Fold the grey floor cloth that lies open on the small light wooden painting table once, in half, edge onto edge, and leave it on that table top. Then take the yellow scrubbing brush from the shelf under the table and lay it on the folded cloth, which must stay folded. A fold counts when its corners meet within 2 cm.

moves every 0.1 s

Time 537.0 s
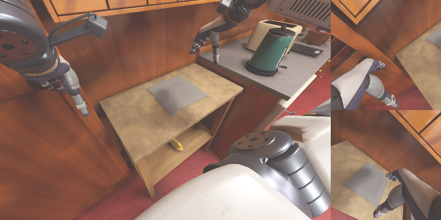C547 R537553372500600500440500580096t515488623i521606624m504606625r487607622l472604602e613520300 L443555312500600500560500420096t515512623i521394624m504394625r487393622l472396602e389521247

hold
B500496494
B500486479
B500474461
B501465449
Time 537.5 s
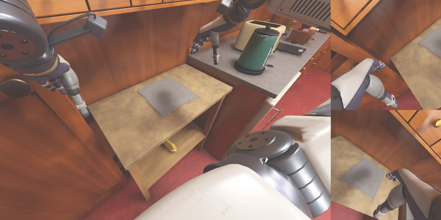C546 R537552372501600500440500580096t515488623i521606624m504606625r487607622l472604602e611520302 L443555312501600500560500420096t515512623i521394624m504394625r487393622l472396602e388521244

B502463447
B503470457
B503482473
hold
hold
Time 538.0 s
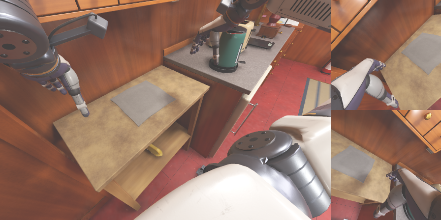C547 R537553372500600500440500580096t515488623i521606624m504606625r487607622l472604602e613520300 L443555312500600500560500420096t515512623i521394624m504394625r487393622l472396602e389521247

hold
hold
hold
hold
hold
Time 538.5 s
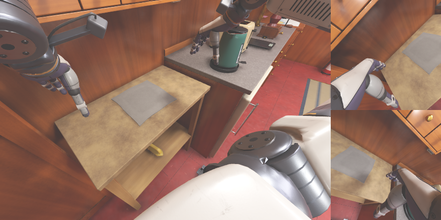C547 R537553372500600500440500580096t515488623i521606624m504606625r487607622l472604602e613520300 L443555312500600500560500420096t515512623i521394624m504394625r487393622l472396602e388521247

hold
R500502500 L500502500
R501508501e500508500 L501508500e500508500
R500516500e500517500 L501516500e500516500
R500524500e500523500 L500524500e500523500
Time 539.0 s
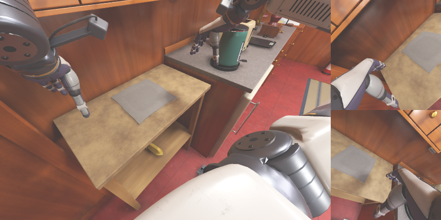C547 R537553372500600500440500580096t515488623i521606624m504606625r487607622l472604602e613520300 L443555312500600500560500420096t515512623i521394624m504394625r487393622l472396602e388521247

R499528500e501524500 L499527501e499525500
R500525500e500523500 L499525500e499524500
R500524500e500522500 L500523500e500523500
R500521500e500522500 L500521500e500522500
R500517500e499521500 L500517500e501519500
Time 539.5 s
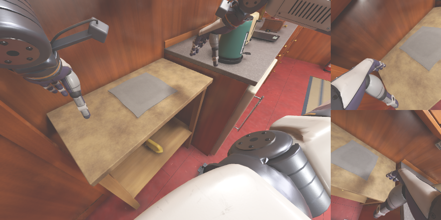C547 R537554372500600500440500580096t515488623i521606624m504606625r487607622l472604602e613520300 L443556312500600500560500420096t515512623i521394624m504394625r487393622l472396602e388521247

R500509500e499514500 L500509500e501512499
hold
hold
hold
hold
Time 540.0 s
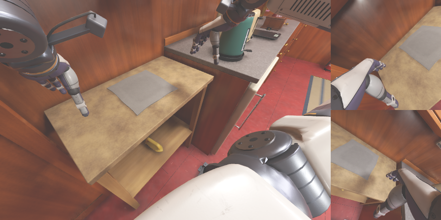C547 R537553372500600500440500580096t515488623i521606624m504606625r487607622l472604602e613520300 L443554312500600500560500420096t515512623i521394624m504394625r487393622l472396602e389521247

hold
R490505504499497500500t500510501i500490501m500489500r500489500l500492504 L506506511t500490501i500510501m500511500r500511500l500508504e507492504
R479511509499494499500t500512501i500488501m500488500r500488500l500491505 L512512522t500489501i500512501m500512500r500512500l500509505e514491512
R470519513499492500500t500513501i500487500m500488500r500489500 L518519534t500487501i500513501m500512500r500512500e521497523
R466524515499491501500t500505501i500499500m500499500r500495500l501496502 L522523540t500495501i500501500m500501500l501504502
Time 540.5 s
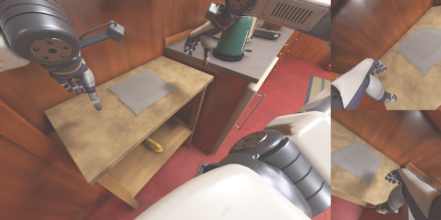C547 R528558376501600498433502574077t515501624i521592625m504594625r488594622l472596607e610522308 L448560321500600500560500420077t515499625i521408626m504406625r488406622l472404607e394519252

R465528515499490502500t500519501i500491501m500495500r500495500l501495502 L525525541501499501500t500481501i500509501m500505500r500505500l501505502
R465532513500490503500t500505500i500496500m500498500 L527526540502499501500t500495500i500502500m500502500
R466534513502491504500t501518499i500488500m500494500 L529528538502499501500t501481499i500510500m500507500
R467534512503492503500t500493499i500502499m500498500 L530529536502499501500t500507499i500499499m500502500
R470534511503494501500 L528531531502499501500
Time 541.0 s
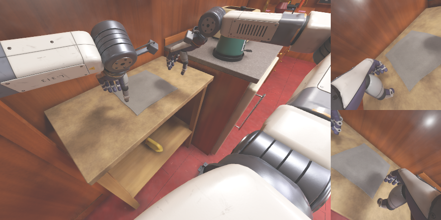C547 R511574382497600500422498563061t515512625i521586625m504589625r488590622l473591608e601524321 L462574341498600501562502421061t515488625i521414626m504411625r488410622l473409608e410525268

R475534509503496500500 L524532526502499500500e527525523
R483532506i500502500 L516533518e517528517
R490527504 L509531510501499500500
R496516501501499501500 L504519504
R499506500 L502508500
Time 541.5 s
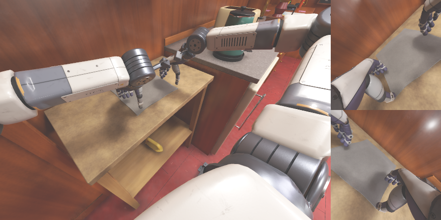C547 R505587385497600502420497560070t515505625i521589625m504590625r488590622l473591608e594521327 L468587347498600502563503422070t515496625i521411625m504411625r488410622l473409608e419535275

hold
hold
hold
hold
R500508500 L499507500
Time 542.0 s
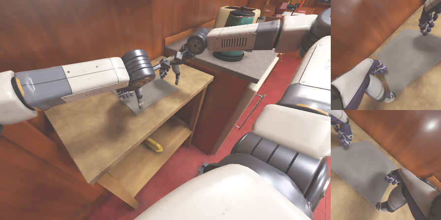C547 R505587385497600502420496560070t515505625i521589625m504590625r488590622l473591608e594522327 L468587347498600503563504422070t515496625i521411625m504411625r488410622l473409608e418535275

R499515500 L499515500e498514502
R499518500500501499500 L499518500e495520501
R499516500 L499516500e496519501
R500513499500500500500 L499513500
R500511499 L500511500
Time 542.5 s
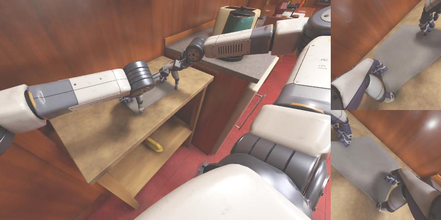C547 R504595385497600502421497561070t515505625i521589625m504590625r488590622l473591608e592522328 L467595347498600503563503422070t515496625i521411625m504411625r488410622l473409608e417542276

R500510500 L501509500
R500508501 L500508500
L500507500
hold
Lm500501500
